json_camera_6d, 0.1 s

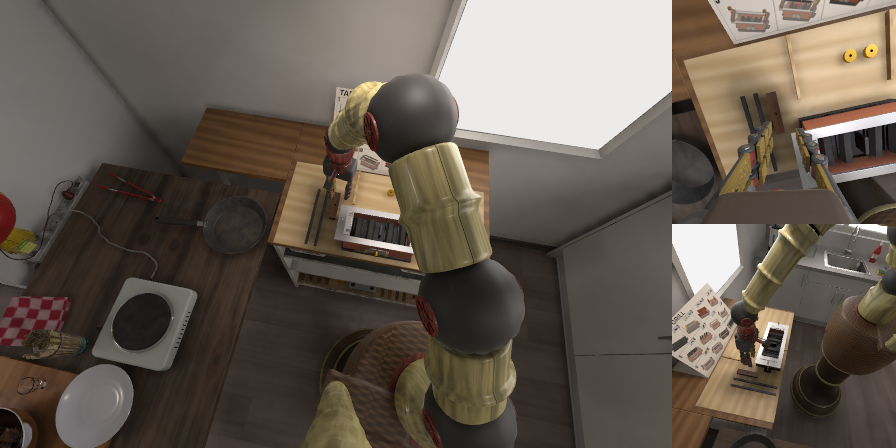R 12 -106 1025, 0 41 91, 93 33 -15, 38. Base. Camera 1045, 0 -41 -91
{"arm": {"position": [0.012, -0.106, 1.025], "rotation": [0.360, -0.851, 0.382, 0.933, 0.329, -0.146], "gripper": 0.038}, "base": [0.000, 0.000, 0.000]}

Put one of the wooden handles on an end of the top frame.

{"arm": {"position": [-0.001, -0.104, 1.067], "rotation": [0.218, -0.893, 0.393, 0.976, 0.200, -0.087], "gripper": 0.038}, "base": [0.000, 0.000, 0.000]}
